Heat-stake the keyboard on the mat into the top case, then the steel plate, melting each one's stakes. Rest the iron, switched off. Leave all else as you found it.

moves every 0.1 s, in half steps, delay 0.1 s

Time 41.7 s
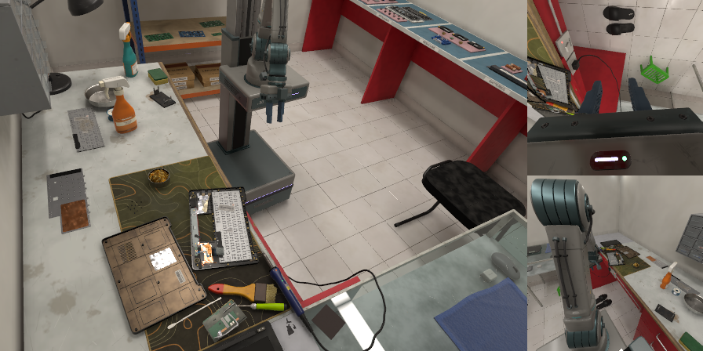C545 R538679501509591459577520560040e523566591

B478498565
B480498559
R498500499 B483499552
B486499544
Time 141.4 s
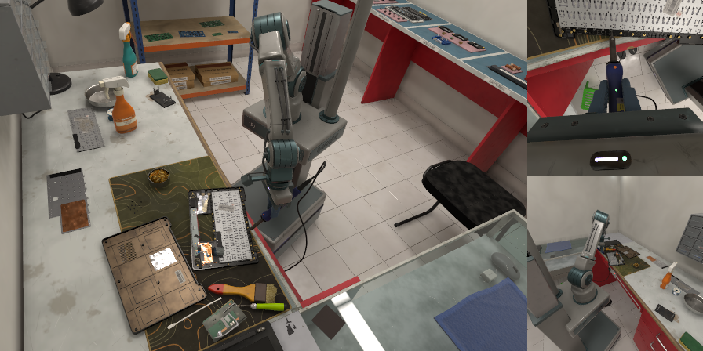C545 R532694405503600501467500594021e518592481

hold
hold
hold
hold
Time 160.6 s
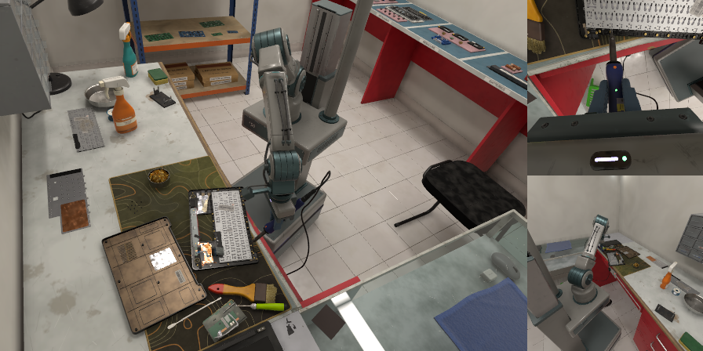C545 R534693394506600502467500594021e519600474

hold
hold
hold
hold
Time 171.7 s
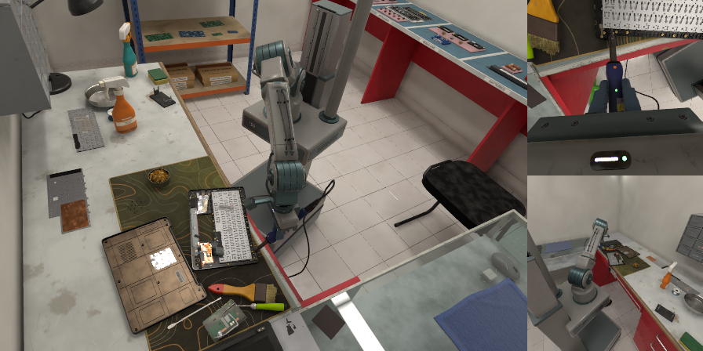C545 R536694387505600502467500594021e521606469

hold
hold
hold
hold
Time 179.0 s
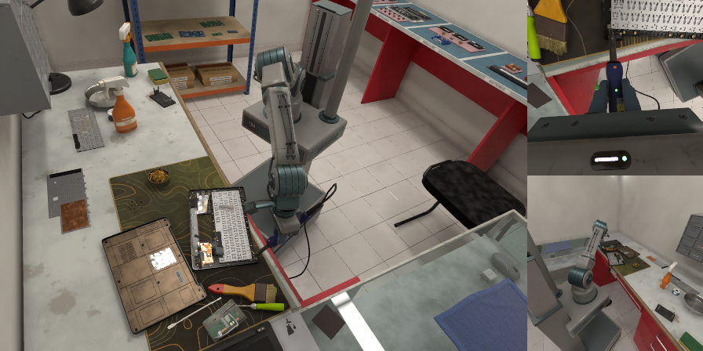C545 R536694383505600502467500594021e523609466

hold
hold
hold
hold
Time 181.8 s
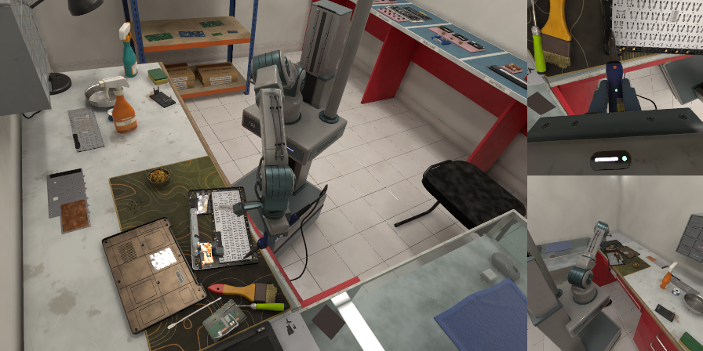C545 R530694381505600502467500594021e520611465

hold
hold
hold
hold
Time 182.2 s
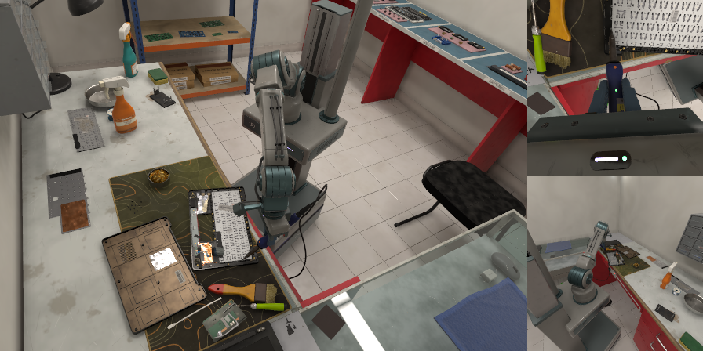C545 R530694381506600502467500594021e520611465

hold
hold
hold
hold
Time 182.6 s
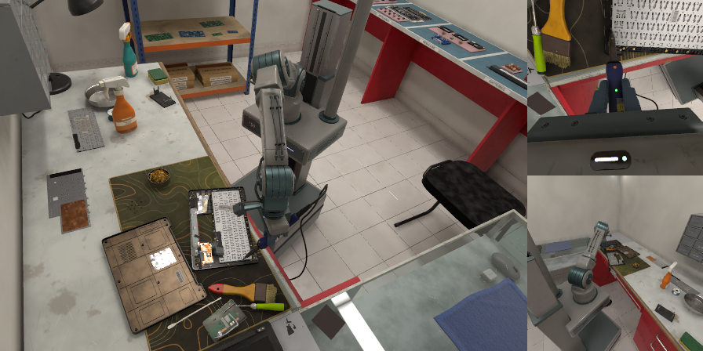C545 R530694381506600502467500594021e520611465

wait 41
R501500502
hold
R500500503
hold
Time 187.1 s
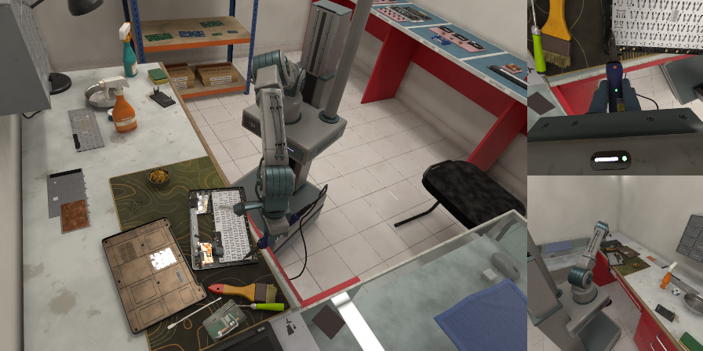C545 R530694381505600502467500594021e520611465

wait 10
R500500500
hold
hold
hold
hold
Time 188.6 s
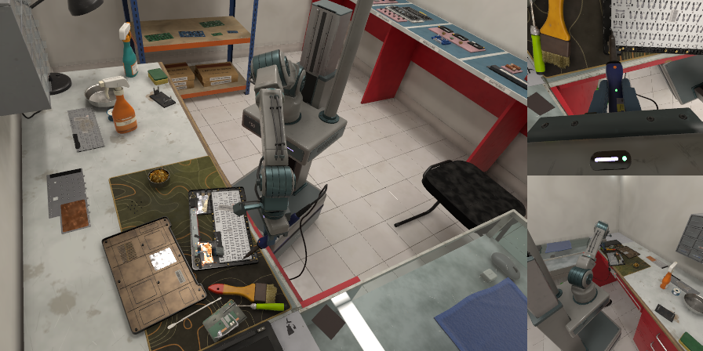C545 R530694381505600502467500594021e520611465

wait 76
R500494500
R499490498
R485492497
R473498496
R478502495
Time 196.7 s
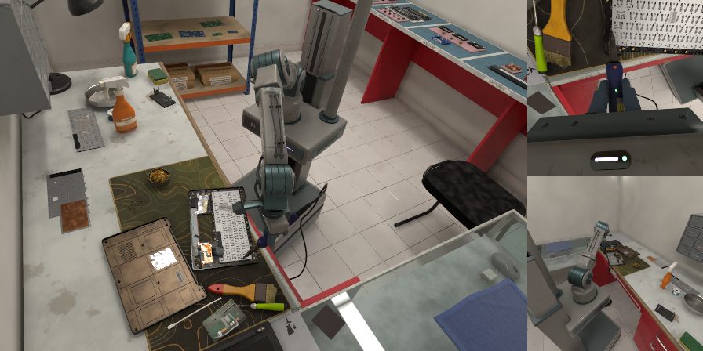C545 R527693381506600502467500594021e519612465

R492502499
R500502500
R500502500
hold
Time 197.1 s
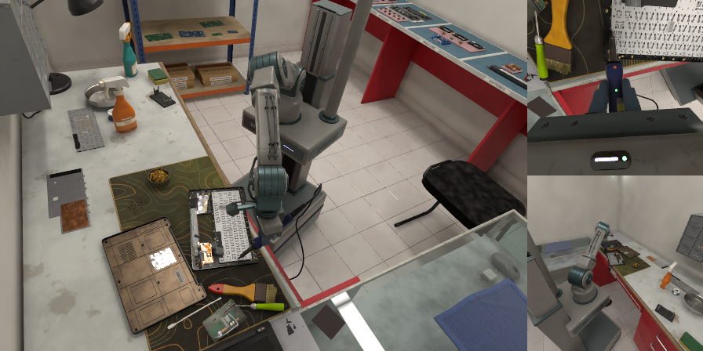C545 R526694381506600502467500594021e519612465

hold
hold
hold
hold
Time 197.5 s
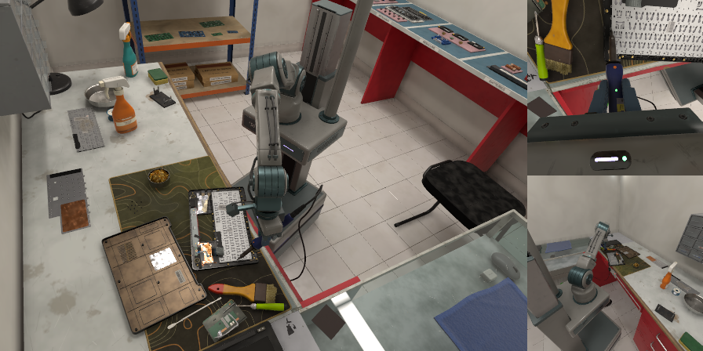C545 R526694380506600502467500594021e519612465

hold
hold
hold
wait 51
R500500500
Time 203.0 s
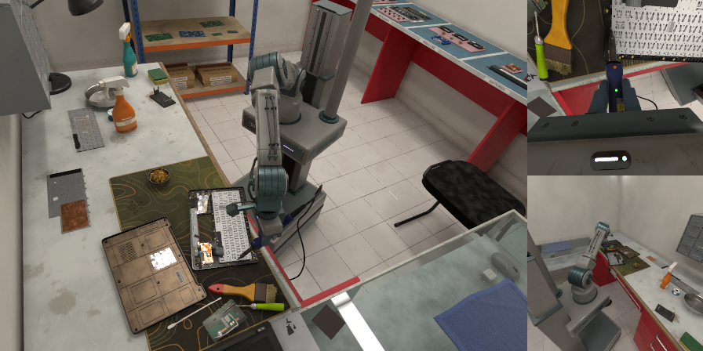C545 R526694380506600502467500594021e519612465

hold
hold
hold
hold
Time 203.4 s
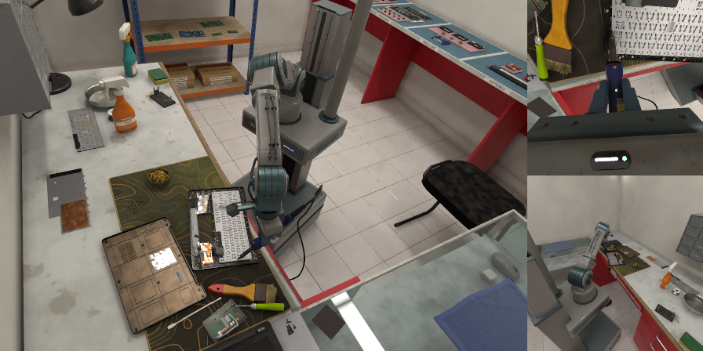C545 R526694380505600502467500594021e519612465

hold
hold
hold
hold
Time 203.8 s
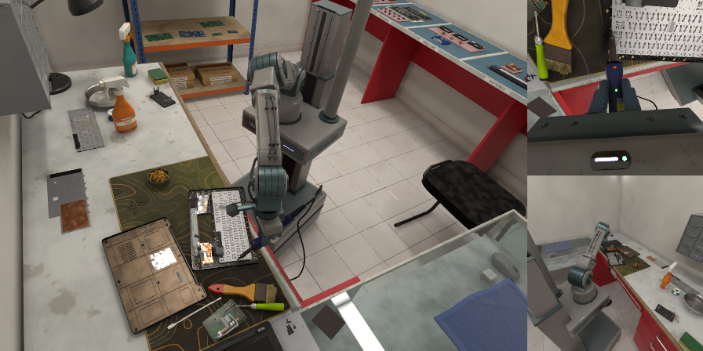C545 R526694380506600502467500594021e519612465

hold
hold
hold
hold
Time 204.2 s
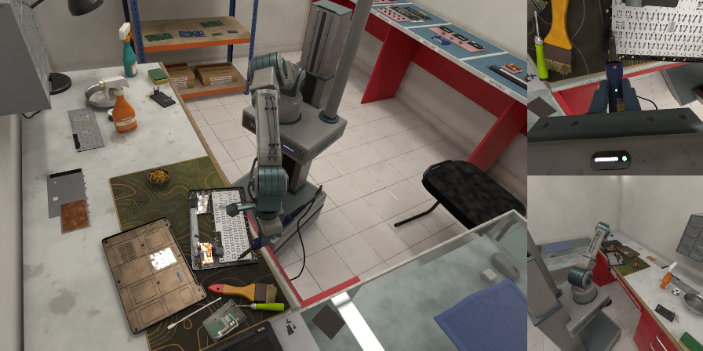C545 R526694380506600502467500594021e519613465

hold
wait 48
R501500502
hold
hold
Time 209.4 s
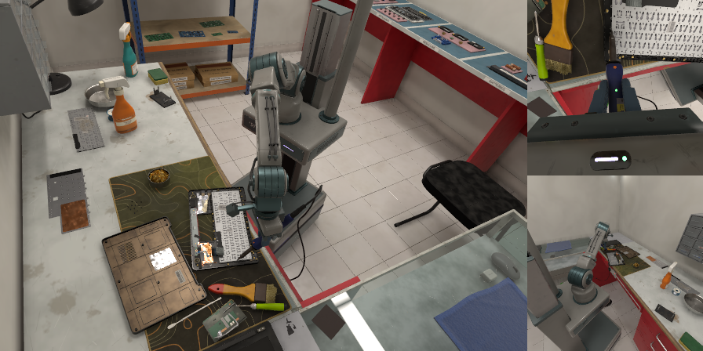C545 R526694380505600502467500594021e519612465

hold
hold
hold
hold
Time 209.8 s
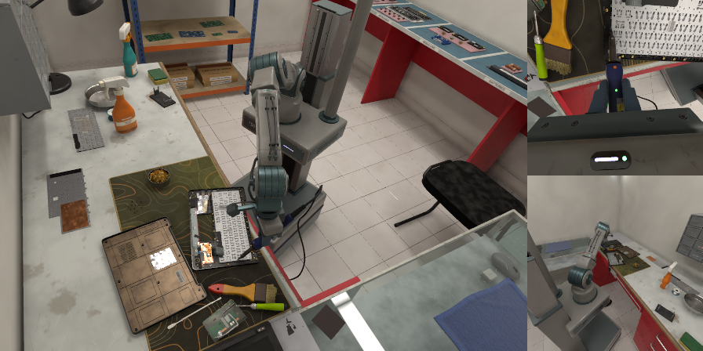C545 R526694380506600502467500594021e519612465

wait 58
R498494501
R497490500
R485492497
R474498493
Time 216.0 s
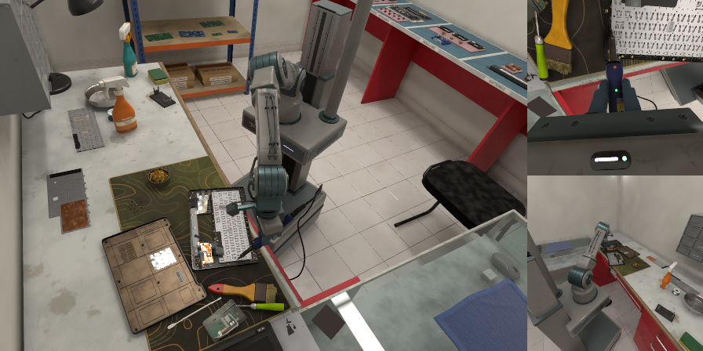C545 R525693380506600502467500594021e518613465

R479502497
R493502501
R498502501
R500502500
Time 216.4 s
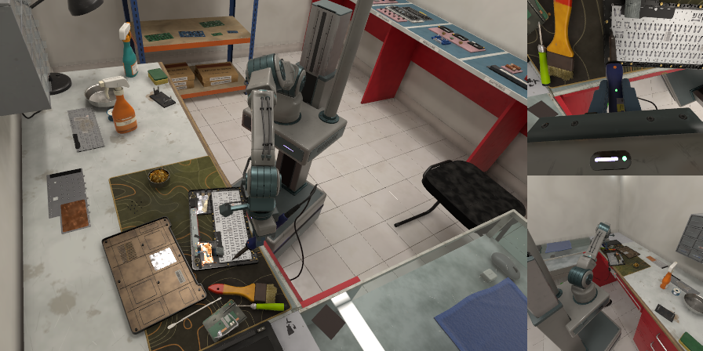C545 R522694380506600502467500594021e517614465

R500502500
hold
hold
hold
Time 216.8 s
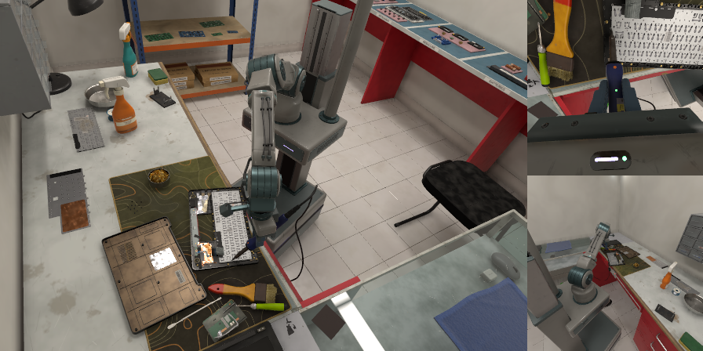C545 R522694380505600502467500594021e517614465

hold
hold
hold
hold
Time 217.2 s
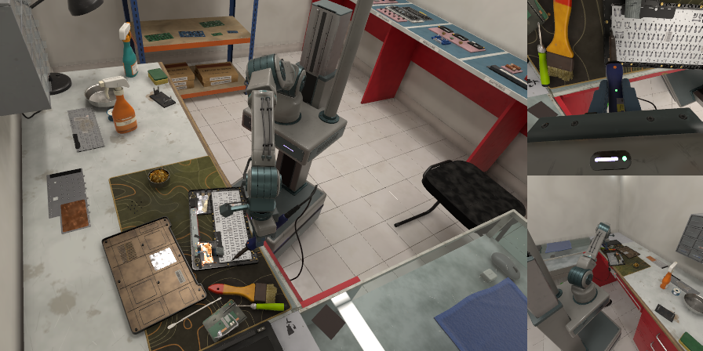C545 R522694380506600502467500594021e517614465

hold
hold
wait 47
R500496500
R500490503
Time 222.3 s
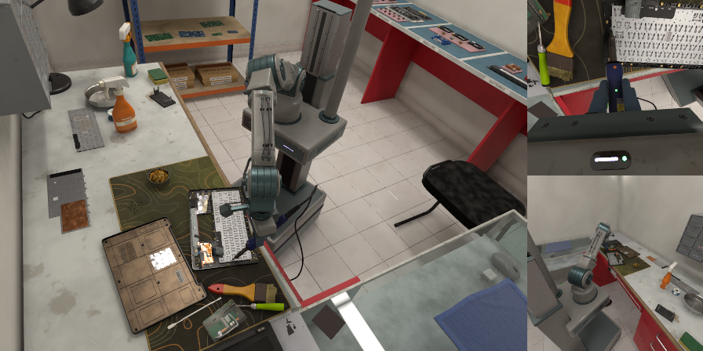C545 R522694380506600502467500594021e517614465

R498482510
R495478519
R494480534
R493484542
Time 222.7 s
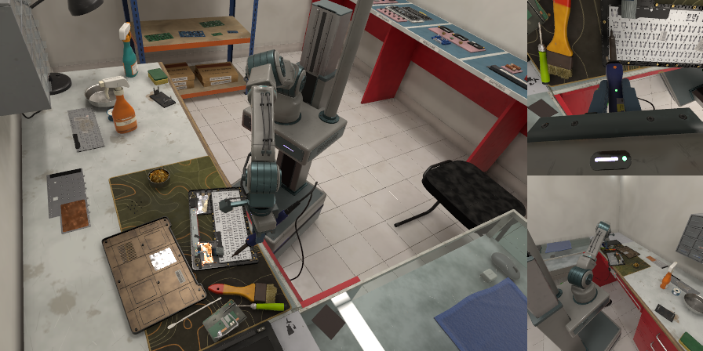C545 R521691382506600502467500594021e517611467

R492488538
R493492529
R496496517
R501498507
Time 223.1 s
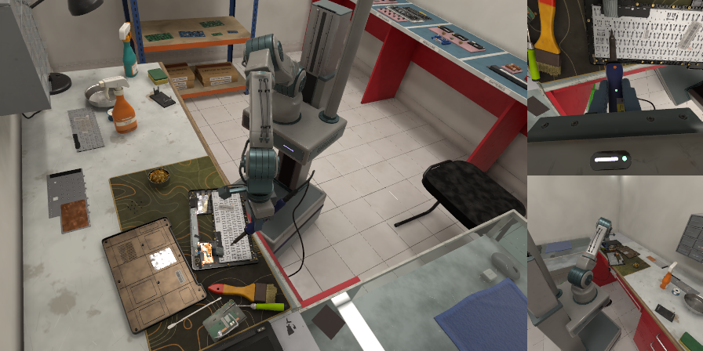C545 R519689390506600502467500594021e514602474

hold
hold
hold
hold
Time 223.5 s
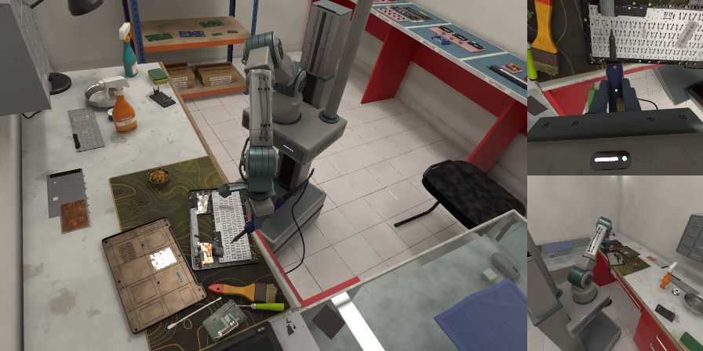C545 R520689390506600502467500594021e514602474

hold
hold
hold
hold
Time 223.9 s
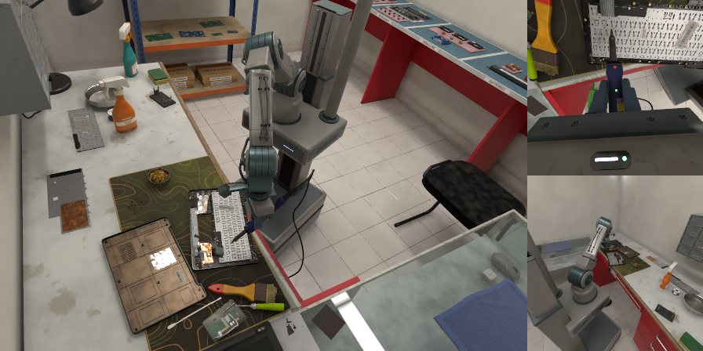C545 R520689390506600502467500594021e514602474

hold
hold
hold
hold
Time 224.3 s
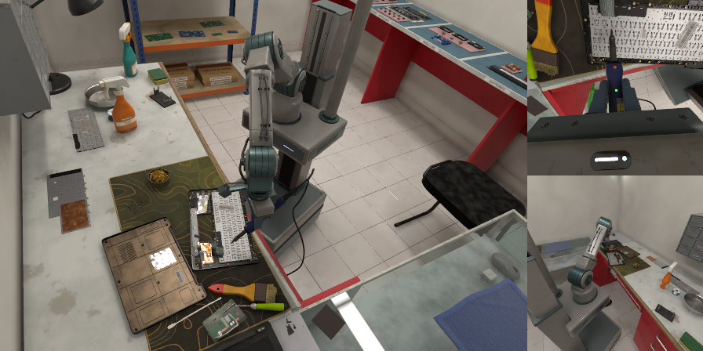C545 R520689390506600502467500594021e514602474

hold
R497486503
R491476508
R467476530500502500500
